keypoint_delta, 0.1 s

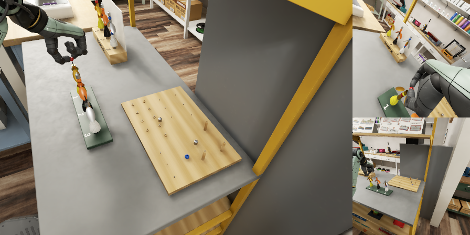R -317 407 639, 1 100 2, 59 -2 81, 0, tips 22 41 129, 25 67 131, 8 54 79, -13 50 70. Base. Camera 570, 4 72 70, 100 -6 0

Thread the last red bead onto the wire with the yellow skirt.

R500510500503500504497500497t500501500i500499500m500500500r500500500 B500500500
